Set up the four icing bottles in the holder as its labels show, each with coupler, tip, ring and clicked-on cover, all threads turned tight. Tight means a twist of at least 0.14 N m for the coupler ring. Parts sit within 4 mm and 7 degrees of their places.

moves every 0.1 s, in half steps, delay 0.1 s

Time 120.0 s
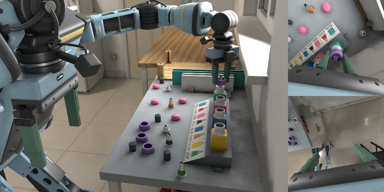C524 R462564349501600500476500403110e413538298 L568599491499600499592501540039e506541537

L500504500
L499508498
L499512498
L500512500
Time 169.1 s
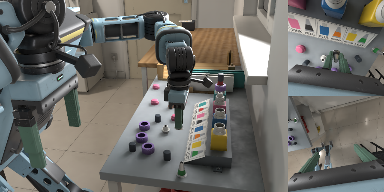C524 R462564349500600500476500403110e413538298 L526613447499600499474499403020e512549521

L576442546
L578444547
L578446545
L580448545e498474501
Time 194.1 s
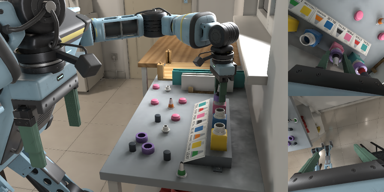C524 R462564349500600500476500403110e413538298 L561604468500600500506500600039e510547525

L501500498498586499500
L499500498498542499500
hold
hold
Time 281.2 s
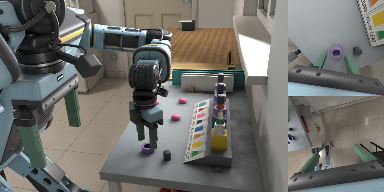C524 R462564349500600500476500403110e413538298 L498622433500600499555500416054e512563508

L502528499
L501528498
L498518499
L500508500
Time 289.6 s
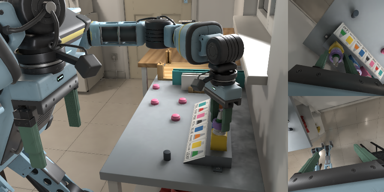C524 R462564349500600500476500403110e413539298 L550603422500600499463501593048e513549489

L500500500499388502500e500500500
L500500500501390502500
L500500500502390501500
L500502500502390501500e501502498
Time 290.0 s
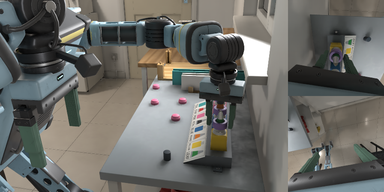C524 R462564349500600500476500403110e413538298 L550603422500600500406500534048e513550490

L500500500499390502500
L500498500499388502500e499496502
L500498500500390500500
L500500500502390501500
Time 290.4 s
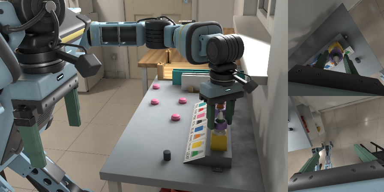C524 R462563349501600500476500403110e413539298 L550603422500600499412499453048e513550490

L500504500501390502500
L500500500499390502500e502498501
L500500500500390500500
L500498500500390500500
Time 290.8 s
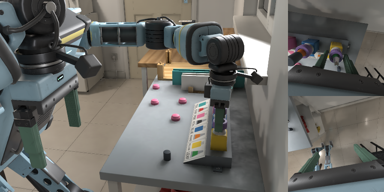C524 R462564349500600500476500403110e413539298 L550603422500600500475499403048e513550489

L500498500499390502500e500498500
L499502502501396502500
L500500500500434500500
hold
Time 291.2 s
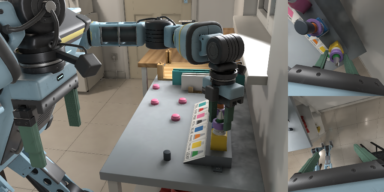C524 R462564349500600500476500403110e413538298 L550603422499600500550500413048e513550490

hold
L500500500500500500486
hold
hold
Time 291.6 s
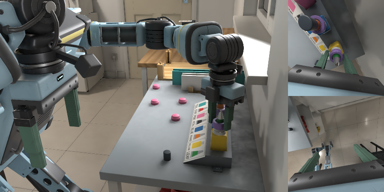C524 R462564349500600500476500403110e413539298 L550603422500600499554499416039e513550490

hold
L500500500500508500500
L500500500500548500494
L500500500500588500500
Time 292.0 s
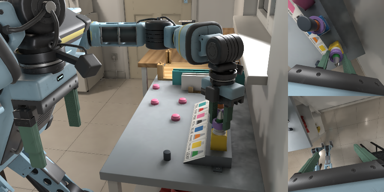C524 R462564349500600500476500403110e413539298 L550603422500600499548500412039e513550490

L500500500501606498500e500496500
L500500500501610498500
L500502500498610499500
L500502500498610499500e501496502
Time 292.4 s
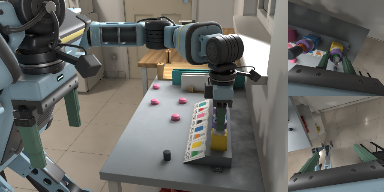C524 R462564349500600500476500403110e413539298 L550603422500600500471500404039e513550489

L500502500498612499500
L500500500500610500500
L500500500500610500500
L498500499498612499500e500496500
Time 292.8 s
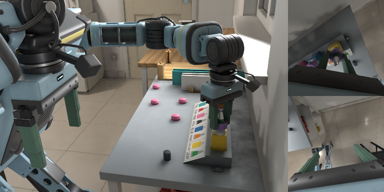C524 R462564349500600500476500403110e413539298 L550603422500600500410500457039e513550490

L498500499498612499500
L498500499500610500500
L500502500500610500500
L500500500500612500500e500496500
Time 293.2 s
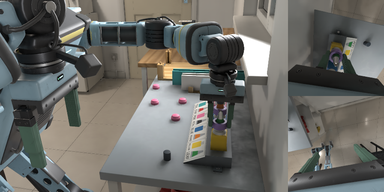C524 R462564349500600500476500403110e413538298 L550603422500600500408500539039e513550490

L498500499498610499500
L498500499499610498500
L500502500499610498500e502498501
L500502500498612499500
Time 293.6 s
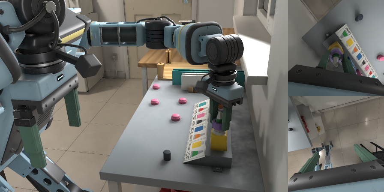C524 R462564349500600500476500403110e413539298 L550603422500600500467500594039e513550490

L501502498498610499500
L501502498498610499500e500498500
L501502498498612499500
L498500499498604499500
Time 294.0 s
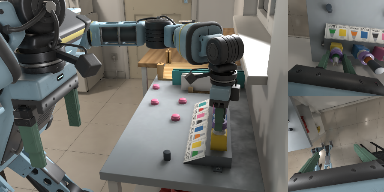C524 R462564349500600500476500403110e413539298 L550603422500600500548500588039e513549489

L498500499498564499500
L500500500499522502500
hold
L498500499500500500500
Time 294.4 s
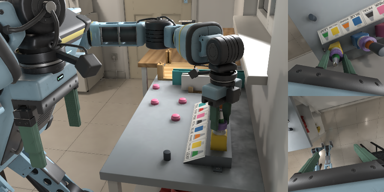C524 R462564349500600500476500403110e413539298 L550603422500600500578500563039e513550490

L498500499
hold
L500500500499500502510
hold
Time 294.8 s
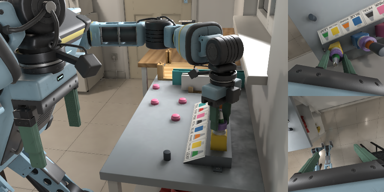C524 R462564349500600500476500403110e413539298 L550603422500600500578500563039e513550490

hold
hold
hold
hold
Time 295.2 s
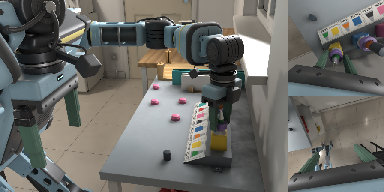C524 R462564349500600500476500403110e413539298 L550603422500600500578500563049e513550489

L500500500500492500500
L500500500500454500500e499496502
L500500500500412500500
L500500500500394500500
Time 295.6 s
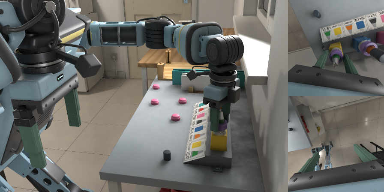C524 R462564349500600500476500403110e413539298 L550603422500600500561501579049e513550489

L499502502499390502500e502498501
L500500500499388502500
L502498501502388501500
L500500500502390501500
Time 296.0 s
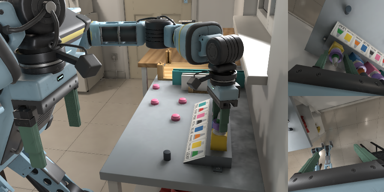C524 R462564349500600500476500403110e413538298 L550603422500600499482501598049e513550490

L500500500499390502500e500498500
L500500500499390502500
L500500500502390501500
L498502499502390501500e501500498
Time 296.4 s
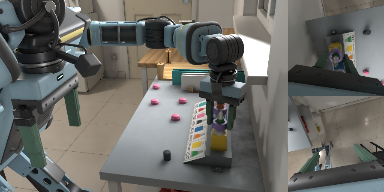C524 R462564349501600500476500403110e413538298 L550603422500600499415500553049e513550490

L500498500500388500500
L500498500499390502500
L500500500499390502500e500498500
L500502500500388500500
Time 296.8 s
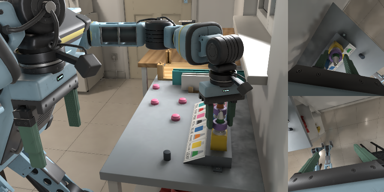C524 R462564349500600500476500403110e413538298 L550603422499600499404499473049e513550490

L500500500500390500500
L500500500501390502500
L502500501501390502500e499498498
L500500500499388502500
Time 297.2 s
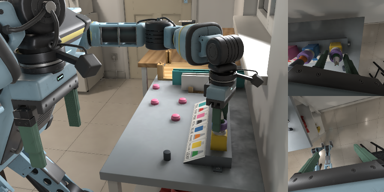C524 R462564349500600500476500403110e413538298 L550603422500600500456500410049e513551489

L500500500500388500500
L500500500500390500500e500498500
L500500500500398500500
L500500500500436500500
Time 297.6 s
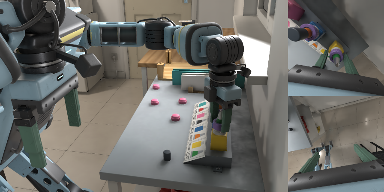C524 R462563349501600500476500403110e413538298 L550603422500600499537499407049e513551489

hold
hold
L500500500500500500486
hold
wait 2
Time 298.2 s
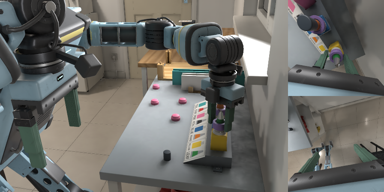C524 R462564349500600500476500403110e413538298 L550603422500600500554500416049e513551490

hold
hold
L500500500500508500500
L500500500500548500493
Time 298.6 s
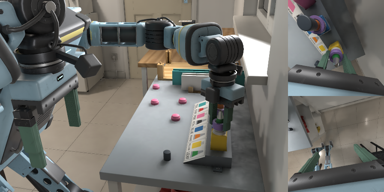C524 R462564349500600500476500403110e413538298 L550603422500600500553500415039e513551490

L500500500500588500504
L500500500500606500500e500494500
L500500500500610500500
L500500500498612499500
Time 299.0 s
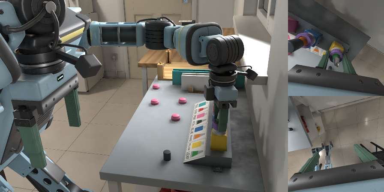C524 R462564349500600500476500403110e413538298 L550603422500600500491500400039e513550489

L498500499498610499500
L498500499498610499500e501496502
L499500498498610499500
L499500498498612499500
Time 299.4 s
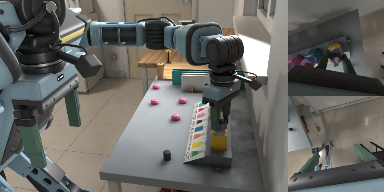C524 R462564349500600500476500403110e413538298 L550604422500600500420500439039e513550490

L498500499500612500500e500498500
L500500500500612500500
L500500500500610500500
L500500500498610499500e499496502
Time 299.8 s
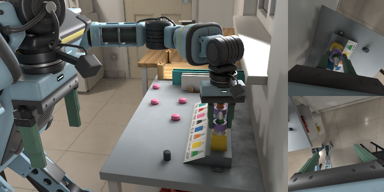C524 R462564349500600500476500403110e413539298 L550604422500600500402500519039e513550489

L500500500498610499500
L500500500499612498500
L498500499501612498500
L500500500500610500500e500496500
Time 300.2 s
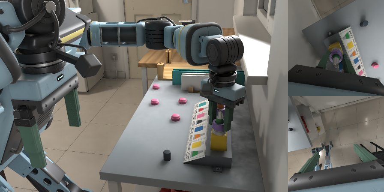C524 R462564349500600500476500403110e413538298 L550604422500600500448500586039e513550490

L500500500498610499500
L500500500498610499500
L500500500498612499500e500498500
L499500498498610499500
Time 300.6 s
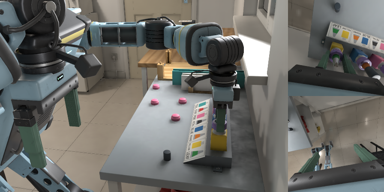C524 R462564349500600500476500403110e413539298 L550604422500600500529500596039e513550490

L499500498498602499500
L499500498498564499500
L498500499500524500500
L500500500
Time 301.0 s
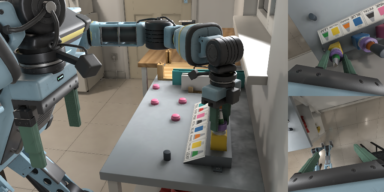C524 R462564349500600500476500403110e413538298 L550604422500600500578500563039e513550489

hold
L500500500499500502510
L500500500498500501509
hold
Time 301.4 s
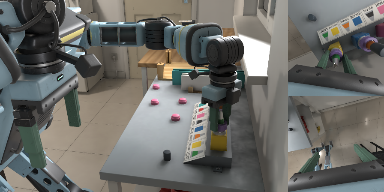C524 R462564349500600500476500403110e413538298 L550604422499600500578500562048e513550489

hold
L500500500500492500500
L500500500502452501500e498494499
L500500500502412501500
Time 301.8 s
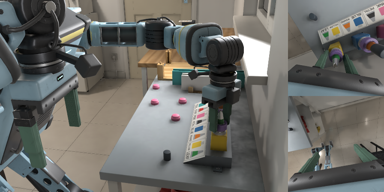C524 R462564349500600500476500403110e413538298 L550604422499600499574501568048e513550490

L500498500500394500500
L500502500500390500500e501500502
L500500500501388502500
L500498500501388502500
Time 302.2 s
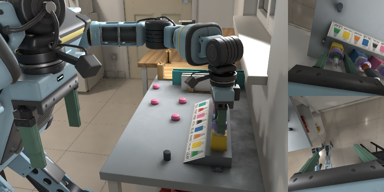C524 R462564349500600500476500403110e413538298 L550604422500600500503500600048e513550490

L500498500500390500500e500498500
L500502500500390500500
L500500500499390502500
L500502500501390502500e500500500
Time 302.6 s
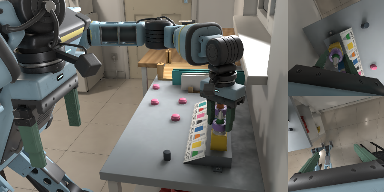C524 R462564349501600500476500403110e413538298 L550604422500600499428500569048e513550490

L500500500502390501500
L500500500502390501500
L500498500499390502500e499498502
L500500500499388502500
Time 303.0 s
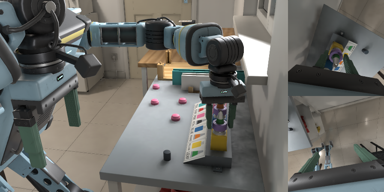C524 R462564349500600500476500403110e413539298 L550604422500600500400500493048e513551489

L500500500500388500500
L500502500502390501500e498500499
L500500500501390502500
L500498500499390502500
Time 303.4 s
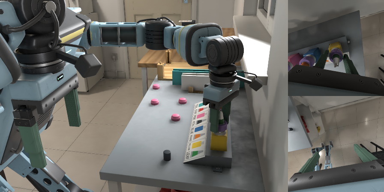C524 R462563349501600500476500403110e413538298 L550604422500600500438500421048e513551489

L499502502500390500500e501500502
L500500500500388500500
L500500500500390500500
L500500500501398502500e500500500
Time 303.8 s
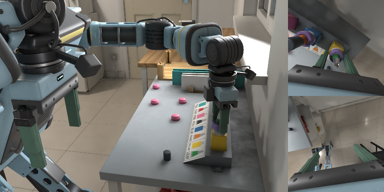C524 R462564349500600500476500403110e413538298 L550604422500600499517499402048e513551490

L500500500499436502500
L500500500500478500500
hold
L500500500500500500485
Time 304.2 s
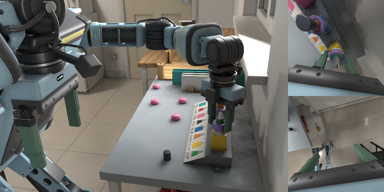C524 R462564349500600500476500403110e413539298 L550604422500600500554500416048e513551490

hold
hold
hold
L500500500500508500500
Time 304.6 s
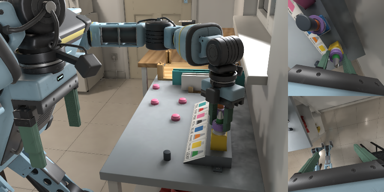C524 R462564349500600500476500403110e413539298 L550604422500600499554500416039e513551490

L500500500500546500491
L500500500500588500500
L500500500501608498500e498496499
L500500500499610498500
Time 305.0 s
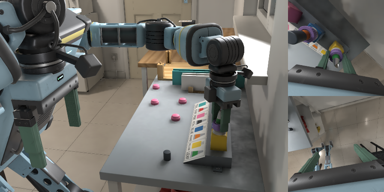C524 R462564349500600500476500403110e413539298 L550604422499600500512500401039e513551489

L500500500498610499500
L500502500500612500500e500498500
L499502498500612500500
L498500499498610499500
